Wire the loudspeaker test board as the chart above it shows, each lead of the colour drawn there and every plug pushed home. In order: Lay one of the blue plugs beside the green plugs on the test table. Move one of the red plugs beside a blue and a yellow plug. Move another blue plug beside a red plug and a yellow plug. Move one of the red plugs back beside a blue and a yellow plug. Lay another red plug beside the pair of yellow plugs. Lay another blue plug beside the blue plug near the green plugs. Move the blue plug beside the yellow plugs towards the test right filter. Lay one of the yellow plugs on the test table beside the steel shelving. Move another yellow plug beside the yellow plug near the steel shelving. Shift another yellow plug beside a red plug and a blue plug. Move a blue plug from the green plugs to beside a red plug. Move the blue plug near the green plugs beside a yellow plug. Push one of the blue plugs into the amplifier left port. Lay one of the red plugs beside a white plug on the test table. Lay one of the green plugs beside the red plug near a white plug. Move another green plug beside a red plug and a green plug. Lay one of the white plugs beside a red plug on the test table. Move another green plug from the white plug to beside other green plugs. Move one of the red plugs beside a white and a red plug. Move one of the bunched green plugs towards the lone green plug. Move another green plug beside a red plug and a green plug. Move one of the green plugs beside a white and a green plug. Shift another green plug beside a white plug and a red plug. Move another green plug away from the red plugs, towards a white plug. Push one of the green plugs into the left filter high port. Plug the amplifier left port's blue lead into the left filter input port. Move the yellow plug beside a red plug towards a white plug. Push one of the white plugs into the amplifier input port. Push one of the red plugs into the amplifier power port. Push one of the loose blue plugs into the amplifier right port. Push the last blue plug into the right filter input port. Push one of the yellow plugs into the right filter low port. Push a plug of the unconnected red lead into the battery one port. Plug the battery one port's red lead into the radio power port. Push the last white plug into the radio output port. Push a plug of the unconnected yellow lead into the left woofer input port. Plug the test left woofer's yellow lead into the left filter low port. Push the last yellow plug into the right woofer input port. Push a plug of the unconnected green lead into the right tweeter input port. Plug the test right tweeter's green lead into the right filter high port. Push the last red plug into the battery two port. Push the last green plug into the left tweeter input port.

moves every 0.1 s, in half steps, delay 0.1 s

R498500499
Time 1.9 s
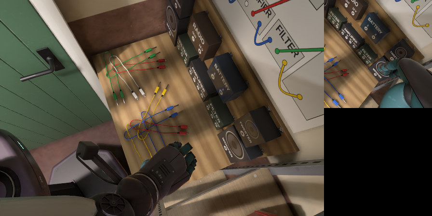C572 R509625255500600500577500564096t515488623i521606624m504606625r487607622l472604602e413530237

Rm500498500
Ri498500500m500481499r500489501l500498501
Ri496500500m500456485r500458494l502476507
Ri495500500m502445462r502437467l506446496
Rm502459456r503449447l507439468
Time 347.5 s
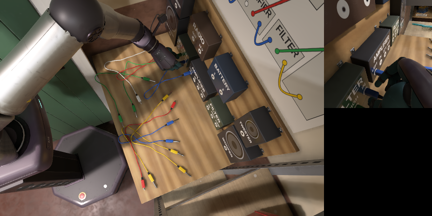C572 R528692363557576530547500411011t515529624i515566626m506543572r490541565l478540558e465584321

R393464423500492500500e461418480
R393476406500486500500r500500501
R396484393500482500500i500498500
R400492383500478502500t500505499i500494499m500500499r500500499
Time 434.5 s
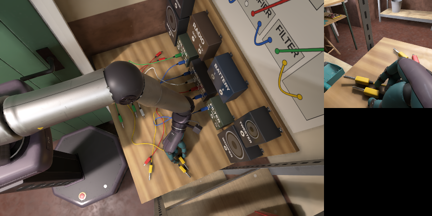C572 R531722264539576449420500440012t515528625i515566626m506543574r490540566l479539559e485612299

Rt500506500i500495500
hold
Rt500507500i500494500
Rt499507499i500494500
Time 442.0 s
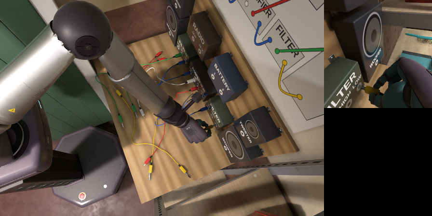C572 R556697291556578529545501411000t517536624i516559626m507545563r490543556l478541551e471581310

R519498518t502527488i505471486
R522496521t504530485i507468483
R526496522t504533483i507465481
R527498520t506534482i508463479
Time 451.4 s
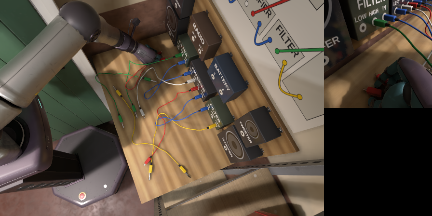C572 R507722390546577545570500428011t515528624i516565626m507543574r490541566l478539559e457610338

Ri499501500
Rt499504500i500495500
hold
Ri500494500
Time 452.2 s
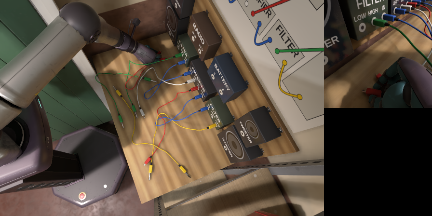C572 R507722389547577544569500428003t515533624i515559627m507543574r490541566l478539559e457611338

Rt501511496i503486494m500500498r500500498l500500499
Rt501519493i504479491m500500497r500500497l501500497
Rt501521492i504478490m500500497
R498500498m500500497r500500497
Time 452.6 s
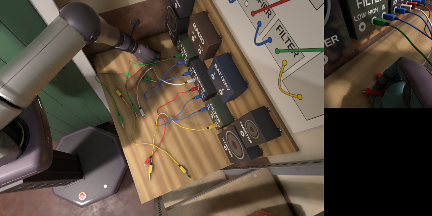C572 R507723389546577544569500428001t516534624i517556626m507544572r490541564l479539558e457611338

R498494498m500500497r500500497l501500498
R499486496m500500497l500500498
R495468493m500500497r500500497l500500498
R493450493t501514495i503484494m500500497l500500498
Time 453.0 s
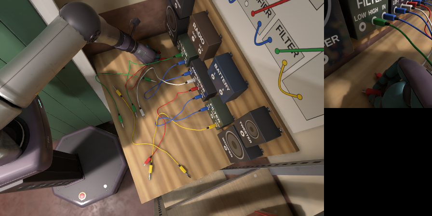C572 R507722390546577544569500428001t515534624i516556626m507544569r490540561l479540555e457610338

R492444490t501509498i502490497m500500497r500501497l500501498
R491450492m500500497l500501498
R495466493m500500497
Rt501510497m500501498r499501498l500501499
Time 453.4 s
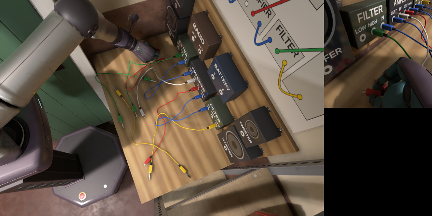C572 R506715389546577544569500428002t515533624i517557626m507544565r490541558l479540552e457603337

hold
hold
hold
hold
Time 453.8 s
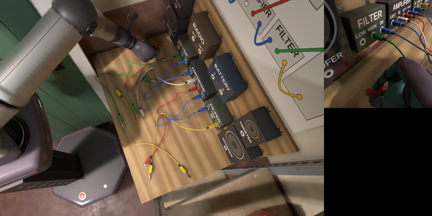C572 R506713388546577544569500428002t515534624i517557626m507545563r490542556l478541551e457601337

R498482498
R496462499
R494428501
R493398503
R493374505
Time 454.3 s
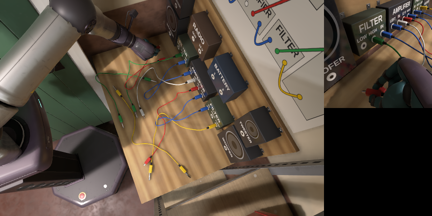C572 R505709388546577544569500428002t515534624i517557626m507545563r490542556l478541551e457598336

R493360505
R491354502t502511497i501488496r500501500l500501499
R495350497
R496350489t503513496i502486495
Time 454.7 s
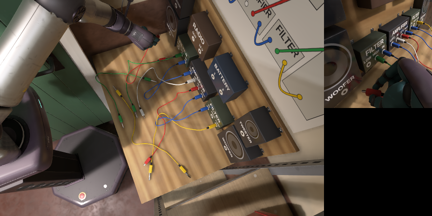C572 R504689389546577545569500428002t515534624i516557626m507545563r490542556l478542551e455582330

R498352479t503515495i503484494
R499356465500502500500t502513496i502487495
R502360451500506500500t501515495i502485494
R504370433500510500500t501513496i502487495
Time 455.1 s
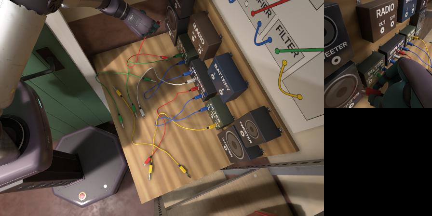C572 R504666387546577544569500428002t517534624i516556626m507545563r490543556l478542551e452566321

R507382418500514500500t501511496i502489496
R508400400500518500500t501513495i502487495
R512420384500522500500t501515495i503485494
R515446370500524500500t500513496i502487495
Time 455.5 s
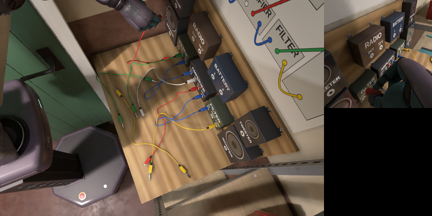C572 R505647376549577542565500424002t517534624i516556626m507545563r490543556l478542551e447552308

R518470363500526500500t500511497i502489496r500501499
R525492360500526500500t500510497i501490497
R529510359500526500500
R537524361500526500500
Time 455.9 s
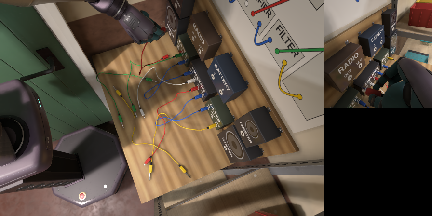C572 R508640356554577535554500416002t516533624i516557626m507545563r490543555l478542550e443544297

R542536364500524500500
R551540374500520500500
R553542384500516500500
R546536405500512500500
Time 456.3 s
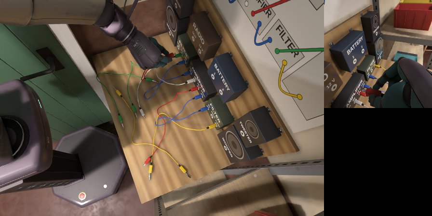C572 R515645335558577528543500410002t516534624i516557626m507545563r490543555l478542550e443543292

R535528430
R521516455
R509508477500502500500
hold
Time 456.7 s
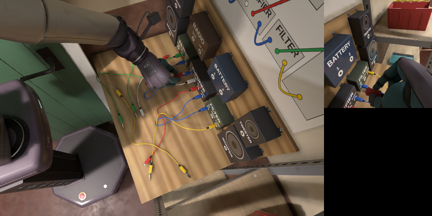C572 R522650322559577525538501408002t516534624i516557626m507545563r490543555l478542550e446544289

hold
hold
hold
hold
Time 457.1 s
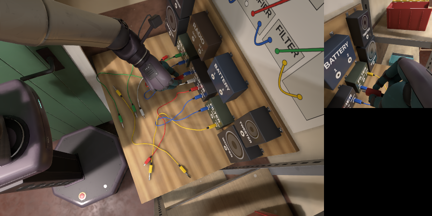C572 R522651321559577525538500407002t516534624i516557626m507545563r490543555l478542550e447544289

hold
hold
hold
hold
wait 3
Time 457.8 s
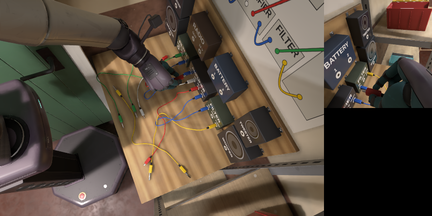C572 R522651321559577525538500407002t516534624i516557626m507545563r490543555l478542550e447544289

R511502496500502500500
R527506495500504500500
R552512494500508502500
R572516497500510502500
R582518499500510502500
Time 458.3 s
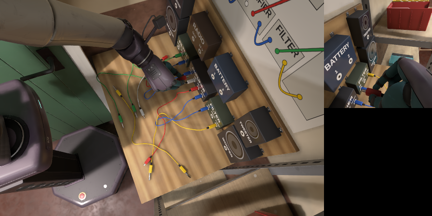C572 R525651321560577523536500407002t516534624i516557626m507545563r490543555l478542550e449546290

R582516501500510500500
R565510501
R545504501500504500500
R524500501
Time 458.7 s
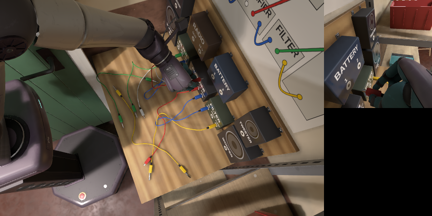C572 R538654321560577520531500405002t516534624i516557626m507545563r490543555l478542550e456552292

R510500500
hold
hold
hold
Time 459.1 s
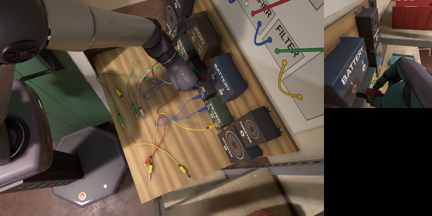C572 R541655322560578519530500405002t516534624i516557626m507545563r490543555l478542550e458554292

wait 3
R504498501
R510498502500502500500
R515498505
R519498506500504500500
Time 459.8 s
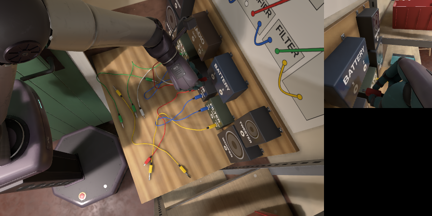C572 R542655322560578519530500405002t516534624i516557626m507545563r490543555l478542550e459554292

R519498508
R519498508
R515498507
R509498506
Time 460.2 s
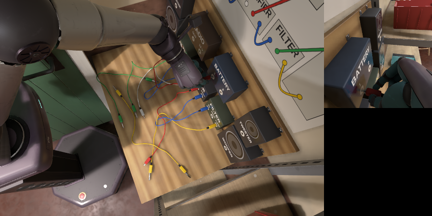C572 R545655324560578518529500404002t516534624i516557626m507545563r490543555l478542550e460556293

Rt500511497i502488496
Rt501513496i503486495
Rt501515495i503483493
Rt501516494i503481492
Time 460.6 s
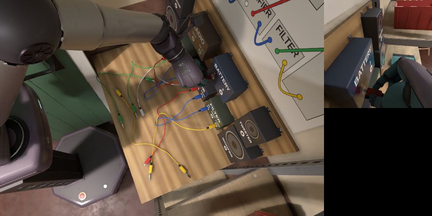C572 R546654324560578518528500404001t515534624i516557626m507545563r490543555l478542550e461557294

Rt502518493i503479491
Rt502520492i504478490
R502498500t503524491i504474488r500500501
R503498505t505532484i502464479l501499501
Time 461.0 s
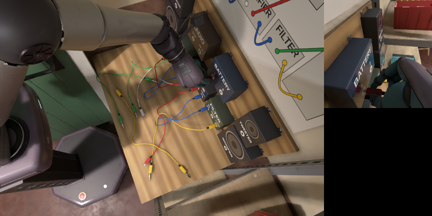C572 R546654324560578518528500404000t515535623i520557626m507545563r490543555l478542550e461557294

R505498507t507534483
R506498509i507463479
R510498512r500500499
R514498513
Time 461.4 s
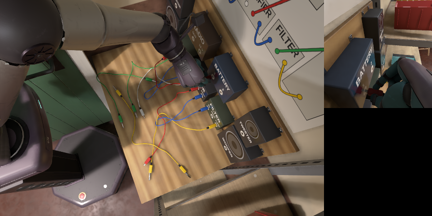C572 R547654325560578518528500404000t513536623i516557626m507545563r490543556l478541551e461557294

R518500514
R518500514
R518500514
R516500513
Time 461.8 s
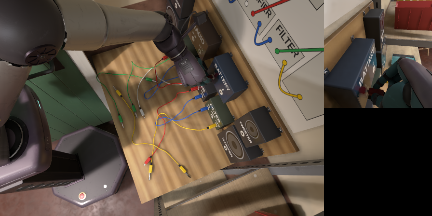C572 R548654325560578517528500404000t513537623i516558626m507545563r490543556l478541551e462558294

Rt510531485i509461478
hold
hold
hold
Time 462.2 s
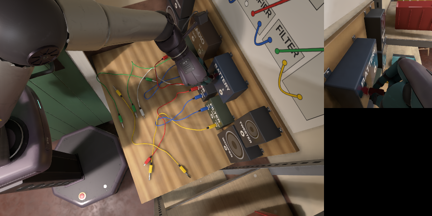C572 R548654325560578517527500404000t512538623i516559627m507545563r490543556l478541551e462559294

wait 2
R505500505
R502500498t508524490i506469485
R500500498t503508498i502489497
Rt500499500i500501500
Rt500498500i500504500
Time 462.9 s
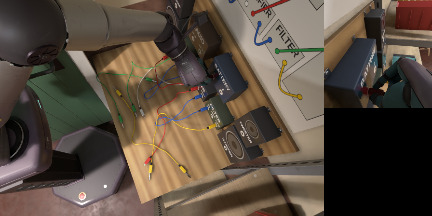C572 R548654325560578518528500404000t513537623i516559627m507545563r490543556l478541551e462558294

Rt500496499i499505499
Rt501491500i499507498m500500502r500498504l500499502
Rt502493501i499505498m500499507r500499503l500498505
Rt502496502i500502500m500499505r500498507l500499504
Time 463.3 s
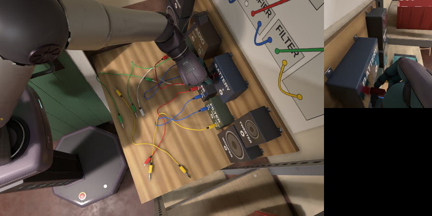C572 R549654326560578518529500404007t512533623i515564626m507545563r490543557l478541552e462558294

R497496495i500499500m500498505r500500504
R495492495m500499504r500500504l501500502
R489486494t501501500i500498500r500500502
R473474490r500500502l500500502
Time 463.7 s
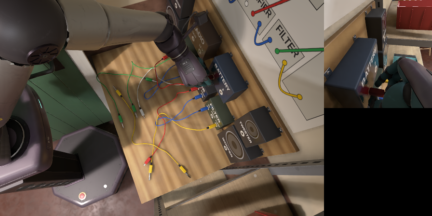C572 R548654325560578518529500404011t514528624i515566625m507542570r490541563l478540556e462558294

R458464485t501500500m499501502r500500502l500500502
R435458478500498500500r500500502
R417460475t500499500i500501500r500499501
R407478485500494500500m500501501l500500501
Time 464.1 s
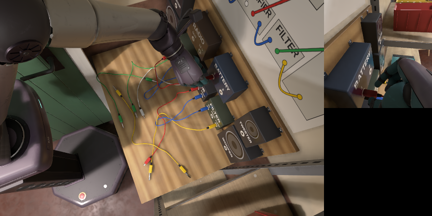C572 R543650324560578518529500404010t515529624i515565626m506543573r490541565l478540558e457553292

R404504501500492500500
R413538527500486500500i500499500m500500501
R422566551500482500500i500499500
R432586572500478500500l501499500
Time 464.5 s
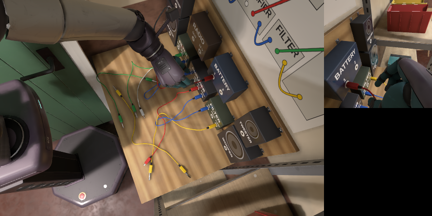C572 R529649323560577521533500405012t515528624i515567626m506544574r490540566l478540559e450547290

R438596583500476500500
R443598590500474500500
R446600595500474500500
R447600599502474498500
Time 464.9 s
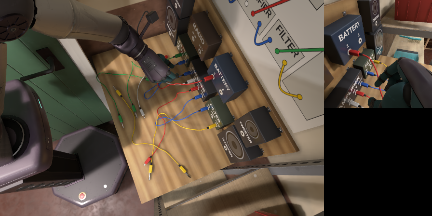C572 R519663336557577528544500410012t515528624i515566626m506543574r490540566l479539559e454553299

R447600599502474498500
R447600597502474498500
R450604594500474500500
R451608590500474500500
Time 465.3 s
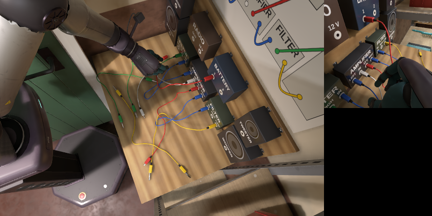C572 R511678352553577536556500417012t515528624i515566626m506543574r490540566l479539559e458565312

R454612584502474500500
R456608575502476500500
R462598564502478500500
R470576547500484498500
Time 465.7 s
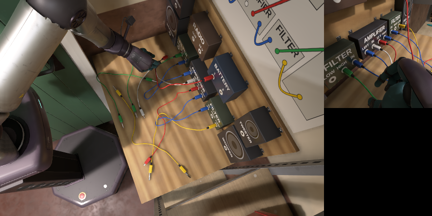C572 R504696366548577543567500426012t515528624i515566626m506543574r490540566l479539559e460579324

R479554532500488498500
R488530518
hold
hold
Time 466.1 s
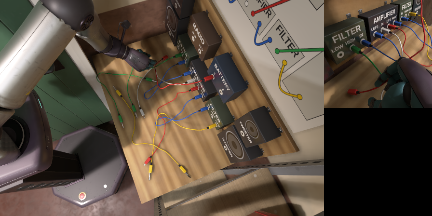C572 R500706373545577546572500431012t515528624i515566626m506543574r490540566l479539559e459589330

R498500498
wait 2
R504500501497500504500
R511502506494500507500t500499500i500501500
R525508515487500514500
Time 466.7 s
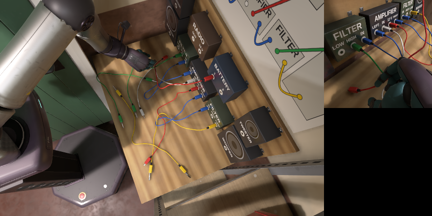C572 R499707373544577546573500431012t515528624i515566626m506543574r490540566l479539559e459590331

R536514524479500520500
R550520533472502527500
R557524538469502532500
R559528541469502532500
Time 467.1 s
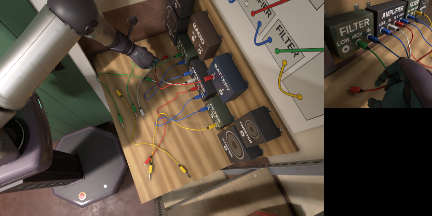C572 R504709377537584538572500431013t515527624i515567626m506543574r490540566l479539559e461592330

R555530538472500529500
R543532531477500522500
R532532521484500517500
R520526512
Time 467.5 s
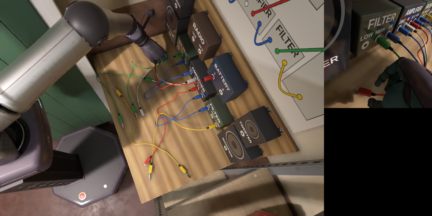C572 R512715383523594524571500430013t515527624i515567626m506543574r490540566l479539559e465602329

R511520506
hold
hold
hold
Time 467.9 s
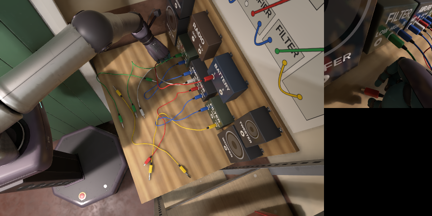C572 R515719384519596520571500430013t515527624i515567626m506543574r490540566l479539559e466608330

hold
hold
hold
R500498498
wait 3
R499500496500500498500t500501500i500499500
R499502496503502496500
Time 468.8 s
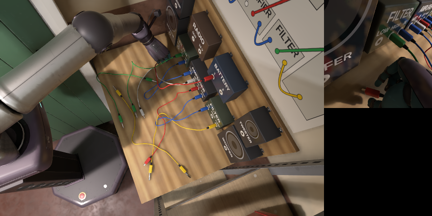C572 R515719384519596520571500430013t515527624i515567626m506543574r490540566l479539559e466609330

R499508496505502495500
R498510498505502495500
R498512498
R498508498502502498500
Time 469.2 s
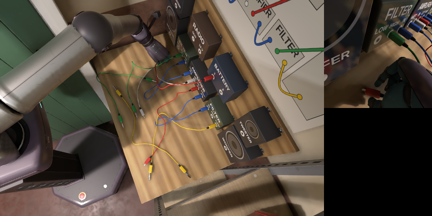C572 R515720384522595522571500429012t515528624i515566626m506543574r490540566l479539559e465609330

R498506498
hold
hold
R498498498t500505500i500494500
